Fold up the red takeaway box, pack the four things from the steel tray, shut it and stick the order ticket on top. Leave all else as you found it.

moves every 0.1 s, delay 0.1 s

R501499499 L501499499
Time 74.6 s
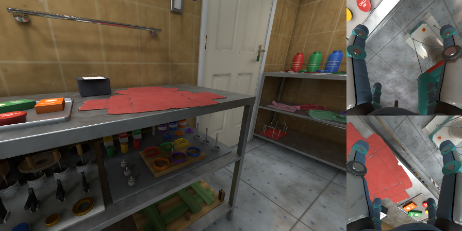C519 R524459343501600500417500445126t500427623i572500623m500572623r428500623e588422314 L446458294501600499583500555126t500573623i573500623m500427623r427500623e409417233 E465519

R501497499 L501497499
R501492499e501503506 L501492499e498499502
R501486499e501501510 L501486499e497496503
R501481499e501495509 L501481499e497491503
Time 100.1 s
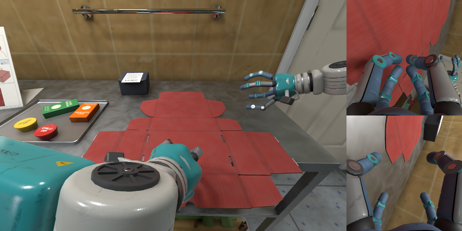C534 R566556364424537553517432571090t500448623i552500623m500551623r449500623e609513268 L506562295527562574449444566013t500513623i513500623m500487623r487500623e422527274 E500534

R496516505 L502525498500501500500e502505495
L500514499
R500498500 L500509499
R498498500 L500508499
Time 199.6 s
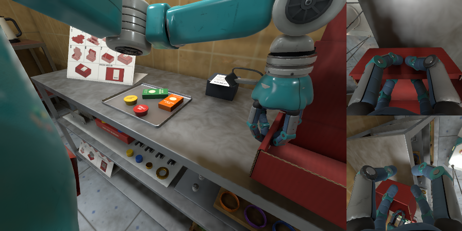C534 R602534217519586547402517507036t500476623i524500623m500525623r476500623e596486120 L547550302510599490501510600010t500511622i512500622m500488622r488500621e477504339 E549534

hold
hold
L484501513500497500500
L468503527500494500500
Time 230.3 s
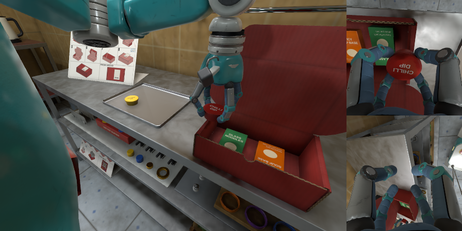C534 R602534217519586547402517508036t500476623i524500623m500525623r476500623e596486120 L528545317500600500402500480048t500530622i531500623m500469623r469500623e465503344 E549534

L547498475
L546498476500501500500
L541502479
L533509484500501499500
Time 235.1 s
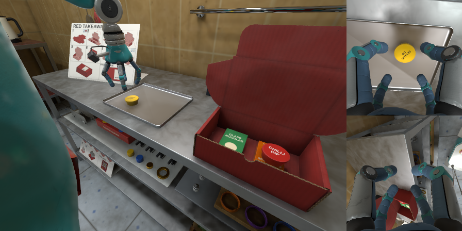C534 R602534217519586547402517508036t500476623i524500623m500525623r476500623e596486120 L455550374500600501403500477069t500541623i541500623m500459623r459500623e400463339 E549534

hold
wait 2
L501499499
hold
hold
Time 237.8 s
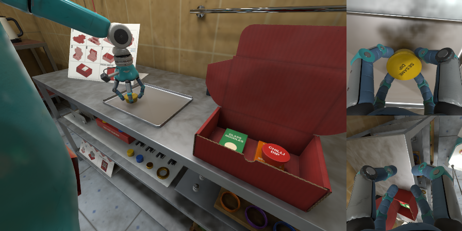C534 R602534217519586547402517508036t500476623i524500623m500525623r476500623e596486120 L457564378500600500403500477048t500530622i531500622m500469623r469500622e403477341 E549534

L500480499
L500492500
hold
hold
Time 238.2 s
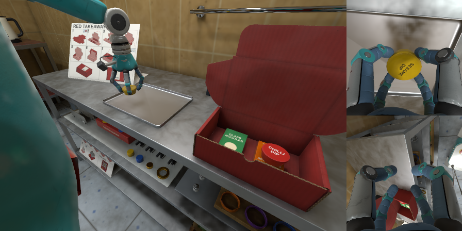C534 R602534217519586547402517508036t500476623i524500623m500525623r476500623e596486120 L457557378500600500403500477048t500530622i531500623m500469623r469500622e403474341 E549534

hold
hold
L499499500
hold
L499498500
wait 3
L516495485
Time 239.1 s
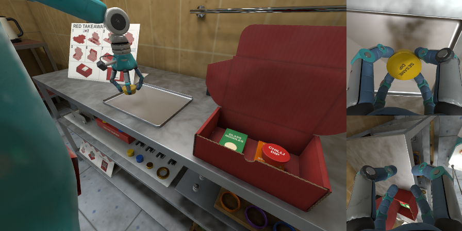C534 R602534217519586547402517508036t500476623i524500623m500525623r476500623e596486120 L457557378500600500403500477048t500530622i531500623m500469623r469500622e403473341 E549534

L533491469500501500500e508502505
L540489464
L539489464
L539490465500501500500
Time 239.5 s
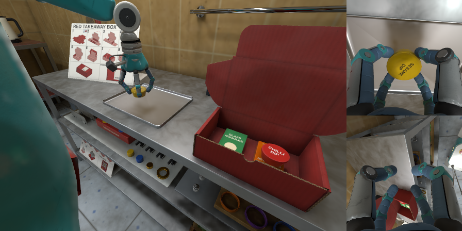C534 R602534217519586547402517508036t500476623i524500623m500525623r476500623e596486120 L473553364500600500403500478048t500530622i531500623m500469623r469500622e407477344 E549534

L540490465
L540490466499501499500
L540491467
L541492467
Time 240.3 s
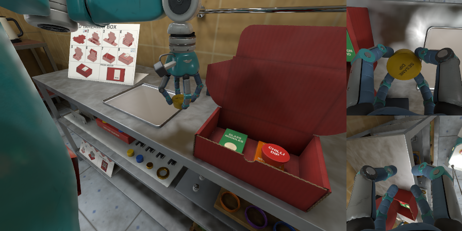C534 R602534217519586547402517508036t500476623i524500623m500525623r476500623e596486120 L509547334500600500402500481048t500530622i531500623m500469623r469500622e438496349 E549534

L543495470i491501497r508501498
L544495470499501499500i491501497r508501498
L543496471i491501497r508501498
L537501475500501500500i491501498r508501499
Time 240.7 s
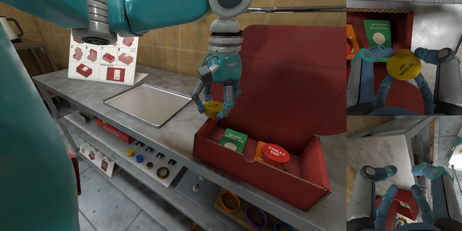C534 R602534217519586547402517508036t500476623i524500623m500525623r476500623e596486120 L528546321500600499402500482048t500530622i531500622m500469623r469500622e461501346 E549534

L530508480i491501498r508501499
L517525489i491501497r508501498
L505540496i491501498r508501498
L499536500i491501498r508501498
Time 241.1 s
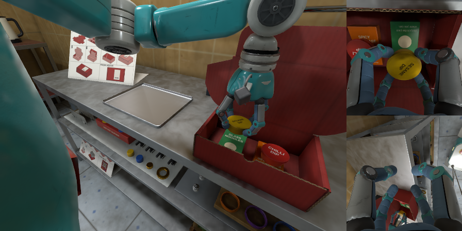C534 R602534217519586547402517508036t500476623i524500623m500525623r476500623e596486120 L536557315500600500402500482048t500530622i531500622m500469623r469500623e469507341 E549534

L499523500t500496499i493501498m500507498r506501498
L499510500t500499500i498500500m500502500r502500500
L499502500t500501500i501500500m500499500r499500500
L499499500t500502500i502500500m500498500r498500500
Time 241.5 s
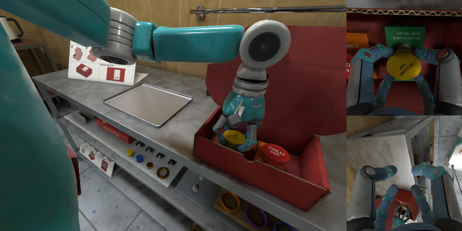C534 R602534217519586547402517508036t500476623i524500623m500525623r476500623e596486120 L536564315500600500402500482050t500531623i532500623m500468623r469500623e468510340 E549534

Lt500503500i503500500m500497500r497500500
Lt500503500i503500500m500497500r497500500
Lr496500500
Lt500502500i502500500m500498500
Lt500502500i502500500m500498500
hold
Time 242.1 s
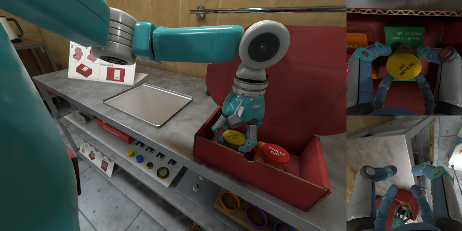C534 R602534217519586547402517508036t500476623i524500623m500525623r476500623e596486120 L536564315500600499402500482059t500536623i536500623m500464623r463500623e468510340 E549534

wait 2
L500482499
L499465499501501500500t500497500i496500500m500504500r504500500
L498455499503502499500t500489500i488500500m500512500r512500500
L495452500504504497500t500491500i491500500m500509500r509500500
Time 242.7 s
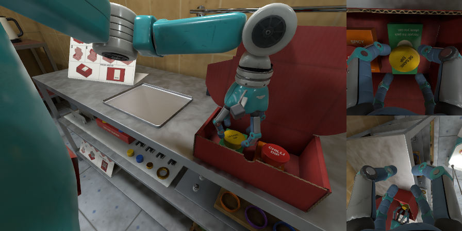C534 R602534217519586547402517508036t500476623i524500623m500525623r476500623e596486120 L536554315500600501401500483056t500535623i535500623m500465623r465500623e469505342 E549534

L488451501507509494500t500497500i494500499m500506499r506500499e492473515
L482452502511513491500t500499500i498500500m500502500r503500500e483462520
L481453502512515490500t500499500i498500500m500503500r503500500e482461517
L483457501511514491500t500494499i493500498m500507498r507500498
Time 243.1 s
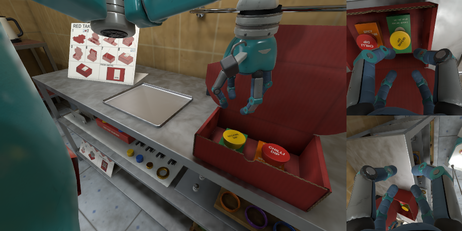C534 R602534217519586547402517508036t500476623i524500623m500525623r476500623e596486120 L531533316513598512401513499042t500528623i527500623m500473623r473500623e464490349 E549534

L489473501506509495500t500501500i499500500m500501500r501500500
L496491500502503498500t500497500i495500499m500505499r505500499
L500498500t500500501i501500501m500499501r498500501
Lt500497499i498500499m500503499r503500499
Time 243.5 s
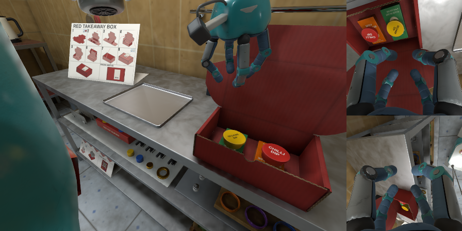C534 R602534217519586547402517508036t500476623i524500623m500525623r476500623e596486120 L528524317522596518403520511035t500525623i523500622m500477622r477500622e460486351 E549534

Lt500501500i501500501m500499501r499500501 B500500501
Lt500500501i502500501m500498501r498500501 B497500510
Lt500501501 B492500526
B487500544
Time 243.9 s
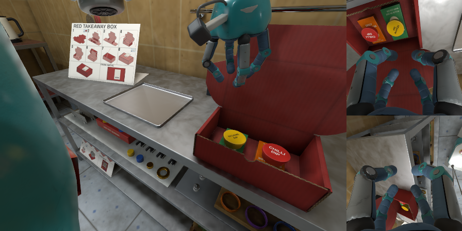C535 R602534217518587547402517508036t500476623i524500623m500525623r476500623e596486120 L528524317521596518403520511035t500525623i524500623m500476623r476500623e458486350 E549534

R498498500 L497498499 B484501556
B483502563
L500500501 B483503565
B486504560
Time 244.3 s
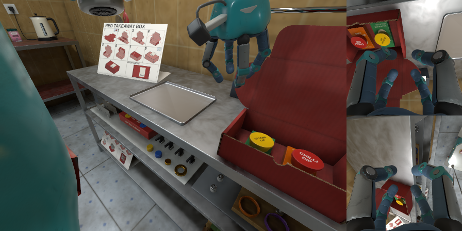C534 R602534217519586547402517508036t500476623i524500623m500525623r476500623e597486121 L528524317521596518403520511036t500525623i525500623m500476623r475500623e457486350 E549534

B490506548
B495507531
hold
R500499498 L502499499
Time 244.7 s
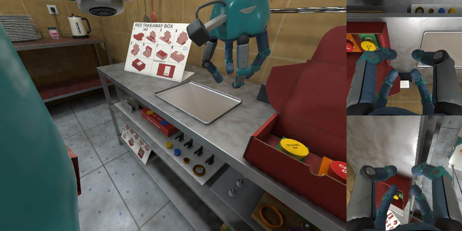C534 R602534217519586547402517508036t500476623i524500623m500525623r476500623e596486120 L528524317522596518403520511036t500525623i525500623m500476623r475500623e460486351 E549534

L500498498
hold
hold
hold
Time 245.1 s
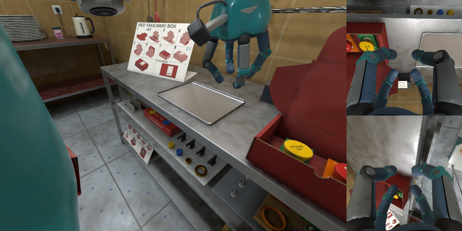C534 R602534217519586547402517508036t500476623i524500623m500525623r476500623e596486120 L528524317521596518403520511036t500525623i525500623m500476623r475500623e461486351 E549534

B500500500 E495500
E475500
E444500
E410500
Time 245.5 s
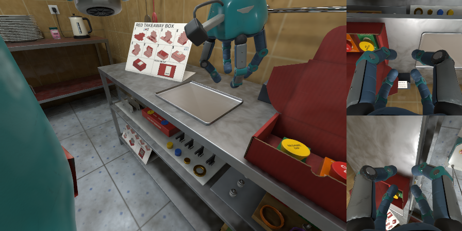C534 R602534223516586548401517502036t500476623i524500623m500525623r476500623e602486125 L523524319520596519402520505036t500525623i525500623m500476623r475500623e454486349 E546534

E385500
E373500
E379500
E400500
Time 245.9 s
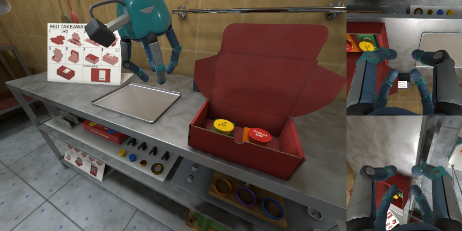C534 R592534272492586550412517456036t500476623i524500623m500525623r476500623e637486186 L477524320509596526411520459036t500525623i525500623m500476623r475500623e402486314 E518534

E434500
hold
hold
hold
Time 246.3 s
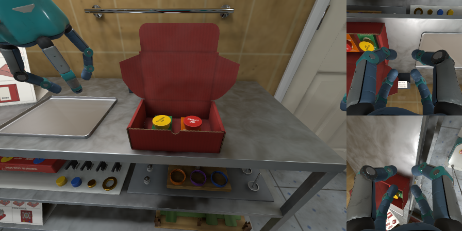C534 R575534297478586545428517433036t500476623i524500623m500525623r476500623e643486227 L452524310501596528426520436036t500525623i525500623m500476623r475500623e381486284 E502534

hold
hold
hold
R487503506 L512486510
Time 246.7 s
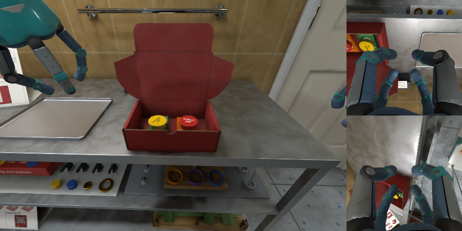C534 R575534298478586545429517432036t500476623i524500623m500525623r476500623e643486228 L451524310501596528427520435036t500525623i525500623m500476623r475500623e381486283 E501534

R475507512 L523474521e524477522
R471508516 L528470526e529471524
R470508515 L528471525e530475521
R470507513 L528472524e530473518
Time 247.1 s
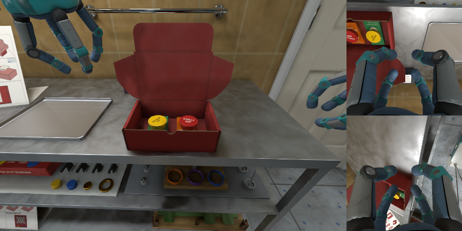C535 R565537303478586545429517432036t500476623i524500623m500525623r476500623e635499241 L461514319501596528427519435036t500525623i525500623m500476623r475500623e392476292 E501534

R471507513 L529473526e529474515
R471508514 L530474527
R470509514 L530477528
R470508514 L530480528
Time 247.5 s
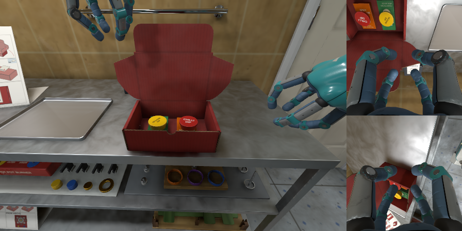C534 R552541310478587545429517432036t500476623i524500623m500525623r476500623e625508253 L474503331501596528427519435036t500525623i525500623m500476623r475500623e408467298 E501534

R471508514 L532483529
R471508514 L533486530500501499500
R471508514 L534490531
R470507514 L533493531
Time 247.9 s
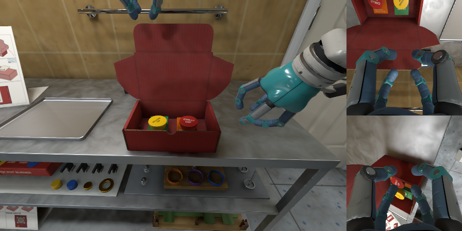C534 R539546317478587545429517432036t500476623i524500623m500525623r476500623e613513263 L489497344501596527426519435036t500525623i525500623m500476623r475500623e426462300 E501534

R473506513 L531495529
R484504507 L519497517
R494500501500501501500 L506498505
hold
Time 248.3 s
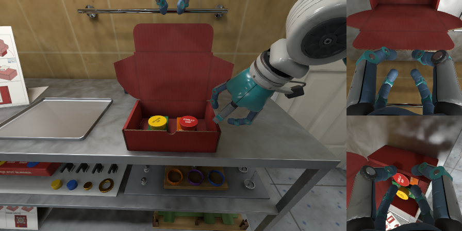C535 R530549322478586545429517432036t500476623i524500623m500525623r476500623e606515267 L499496353501596527426519435036t500525623i525500623m500476623r475500623e440459299 E501534

R500498499500500500500
R501501501 L500501500
R498512506 L499511500
R494522511 L499522499
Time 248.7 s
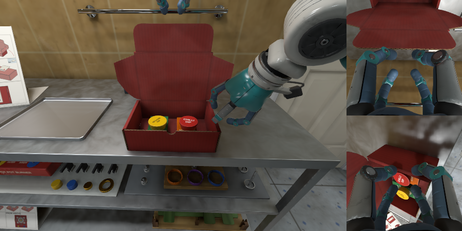C534 R530549322478586545428517432036t500476623i524500623m500525623r476500623e605516267 L499497354502596528426520435036t500525623i525500623m500476623r475500623e439461299 E501534

R494523512 L499525498
R495519510 L500520498
R497510505 L500510498
hold
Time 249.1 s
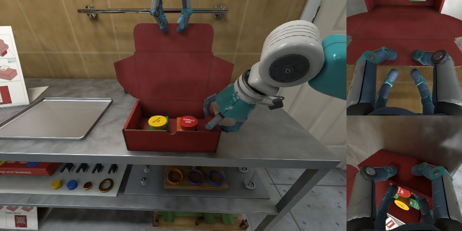C535 R527559327478587545428517432036t500476623i524500623m500525623r476500623e601518267 L499507353502596528426520435036t500525623i525500623m500476623r475500623e438466300 E501534

hold
Rt500504500i496500500m500497500r503500500 L500498499500500501500t500496500i496500500m500504500r504500500
Rm500496500 Lt500495500i495500500m500505500r505500500
Rt500505500i495500500r504500500 Lt500495500m500505500r505500500
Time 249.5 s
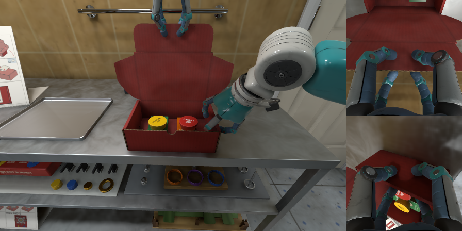C534 R527559327478587545428517432033t500477623i523500623m500524623r477500623e601518267 L499507353501596527426519435033t500523623i523500623m500477623r477500623e438466300 E501534

Rt500505500i495500500m500496500r504500500 Lt500495500i495500500m500505500r505500500
Rt500505500i495500500m500496500r504500500 Lt500495500i495500500m500505500r505500500
Rt500505500i495500500m500496500r504500500 Lt500495500i495500500m500505500r505500500
Rt500505500i495500500m500496500r504500500 Lt500495500i495500500m500506500r506500500
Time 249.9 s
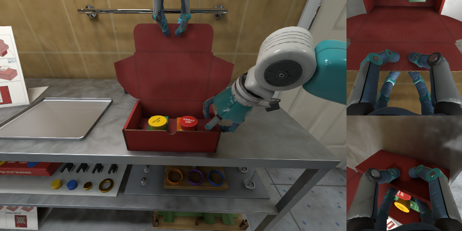C534 R527559327478586545428517432023t500483623i518500623m500519623r481500623e601518267 L499507353501596527426519435021t500517623i518500623m500483623r482500623e438466300 E501534

Rt500499500i495500500m500496500r504500500 Lt500495500i495500500m500506500r506500500
Rt500499500i495500500m500496501r504500501 Lt500494500i495500500m500506500r506500500
Ri500500499m500495500r505500500 Lt500494500i494500500m500506500r506500500
Rt500506498i492500496m500494497r506500497 Lt500494500i494500500m500506500r506500500
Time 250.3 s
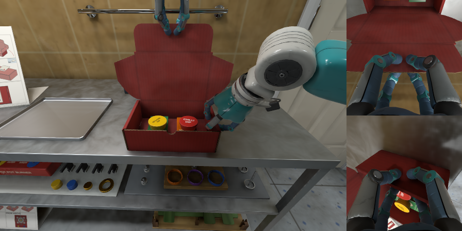C534 R527559327478587545428517432019t500484623i515500624m500516624r484500624e602518267 L499507353501596528426519435009t500511624i512500624m500489624r489500624e438466300 E501534

Rt500515493i480500488m500482489r518500489 Lt500500499i494500499m500503499r502500499
Rt500518490i475500484m500478485r522500485 Lt500494496i492500496m500509495r509500495
Rt500515491 Lt500485490i480500486m500521485r521500485
Lt500478485i471500476m500531475r531500475
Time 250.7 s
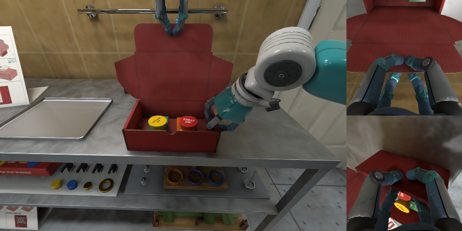C534 R527559327478587545428517432012t500488622i514500623m500514622r487500622e601518267 L499507353501596527426519435005t500509623i510500624m500491624r490500624e438466300 E501534

Rt500513492i475500484 Lt500479485i468500473m500532473r532500473
L500498501502500500500m500531475r531500475
L500498506505500500500t500480486
L500499511509499500500i469500474
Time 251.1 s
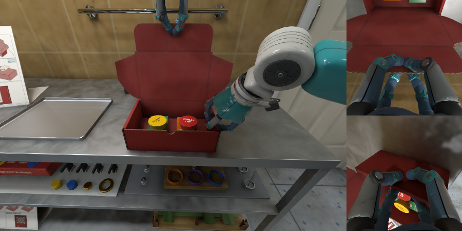C535 R527559327478587545428517432012t500488622i514500623m500514622r487500622e601518267 L499507354501596529426520436001t500507622i509500623m500492623r492500623e438466300 E501534

L499500505514499500500
Rt500515490i473501481m500477484r523501484 L499500494518500499500e477503502
Rt500517489i470501479m500474482r526501482 L499502490520500499500
Rt500519487i468501475m500472479r528501479 L499505491520499499500
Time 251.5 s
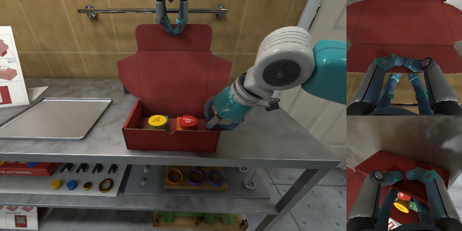C535 R527559328478587545428517432012t500488622i514500623m500513622r487500622e601518267 L499508355502588548426534442002t500507622i510500623m500492623r491500623e431467300 E501534

Ri468501475r528501479 L499508493519499500500
Ri468501475r528501479 L499510493519499500500
Ri468501475r528501479 L499514491519499499500
Ri468501475r528501479 L499517488519499499500
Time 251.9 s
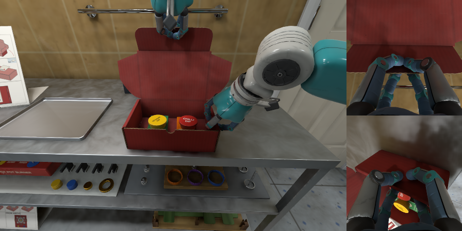C534 R527559328479587545428517433012t500488622i514500623m500513622r487500622e601518268 L499510352503571570427550453001t500507622i509500623m500492623r492500623e426472301 E501534

Ri468501475r528501479 L499519488518499500500
Rt500519488i468501475r528502479 L499519490518500500500e501515499
Ri468502475r528502479 L499519492518500500500
Ri468502475r528502479 L499521494517500500500
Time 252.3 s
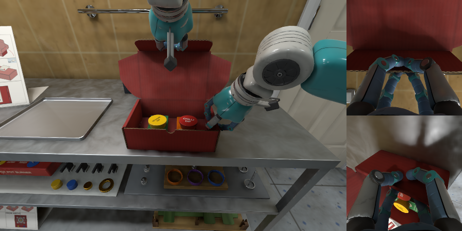C534 R527559328479587545428517433012t500488622i514500623m500513622r487500622e601518268 L499515349504548588428562470001t500507622i508500622m500493623r492500623e425477300 E501534

Ri468502475r528502479 L499522496516499500500
Ri468502475r528502480 L499522498516499500500
Ri467502475r528502480 L499524501516500500500
Ri467502475r528502480 L499522502514500500500t500484490i476500483m500524483r524500483
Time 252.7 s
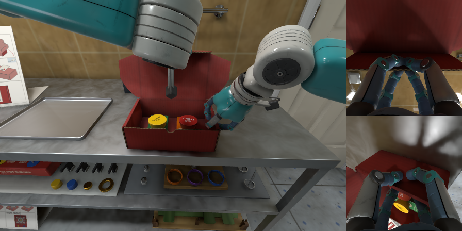C534 R527559328479587545428517433012t500488622i514500623m500513622r487500622e601518268 L499520349504520598429570489002t500508623i508500623m500493623r492500623e429486299 E501534

Ri467502474r528502479 L499511496503500500500t500494497i491500495m500509495r509500495e504506498
Ri467502475r528502480 L499498489492500501500t500500499i500500499m500499500r499500500
Ri467502474m500472480r528502479 L499490488487500501500t500501499i501500499m500498500r498500500
Ri468502475r528503479 L499488490487500501500t500503499i503500499m500497499r497500499
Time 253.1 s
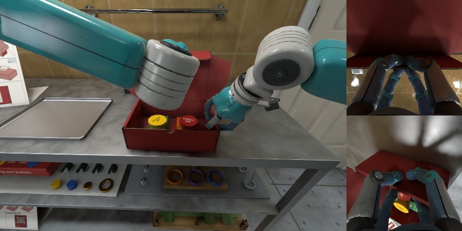C534 R527559327479587545428517433012t500488622i513500623m500513622r487500622e601518268 L499522347505516599429570492005t500509623i510500623m500491623r491500623e428486299 E501534

Ri467502474r528503479 L499488493488500501500t500504500i504500500m500496500r496500500
Rt500517489i470503477m501475482r525503482 L500489494489500500500t500513500i513500500m500486500r486500500
Rt500515491i471503479m501477484r523503484 L500490494490500500500t500514500i514500500m500482500r482500500
Rt500512493i475503483m501480488r520503488 L500490495490500500500t500510500i511500500m500482499r483500499
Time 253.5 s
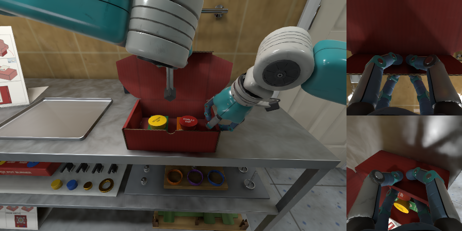C534 R527560327479587545428517433012t500488622i514500623m500513622r487500622e601518267 L499518344505533594428567480021t500518623i517500623m500484623r483500623e426481299 E501534

Rt500513492i473503481m501479486r521503486 L500490497490500500500i505500500m500493500r493500500
Rt500511494i478502486m501482490r518502489 L500490496491500501500m500500501r500500501
Rt500504498i492501496m500494497r506501497 L499488488493500501500
Rt500499500i501500500m500501500r499500500 L499485479494500500500e501490501
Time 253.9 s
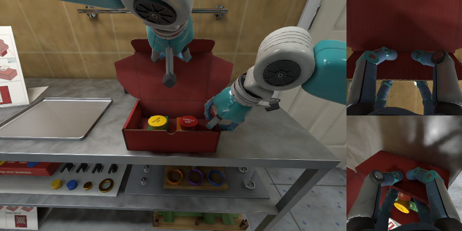C535 R527559327478587545428517432012t500488622i514500623m500514622r487500622e601518267 L499514342504546588428563471038t500525623i524500623m500473623r473500623e425478300 E501534

Rt500498500i502500500m500502500r498500500 L499483475495500500500e502490501
Rt500497500i504500500m500503500r497500500 L500484476496500500500r501500500e502492501
Rt500496500i504500500m500504500r496500500 L500490485
Rt500491500i509500500m500509500r491500500
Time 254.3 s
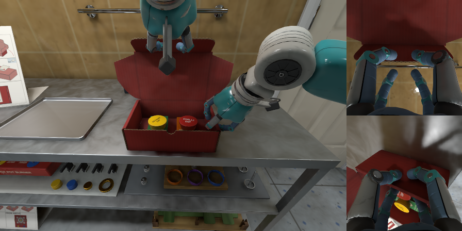C534 R527559327478586545428517432019t500484622i516500623m500517623r484500623e601518267 L498508332504553585428560466036t500525623i524500623m500475623r475500623e425474300 E501534

Rt500490500
Rt500494500
R501496497 L498497499500501500500
R504482489500501500500t500500501 L486487495499511501500
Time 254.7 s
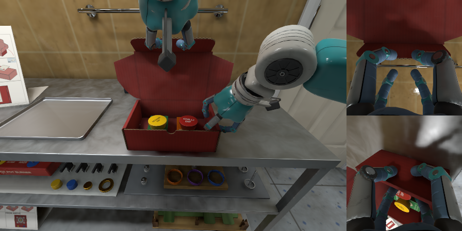C534 R527559327478586545428517432036t500475622i524500623m500524623r476500623e602518267 L498508332504553585428560466036t500525623i524500623m500475623r475500623e424474300 E501534

R507468481 L472478492498521502500
R507467483499501501500e511493498 L466477496497525503500
R507475492497500503500 L468482503497526503500
R511478505492499509500 L470489513498526502500
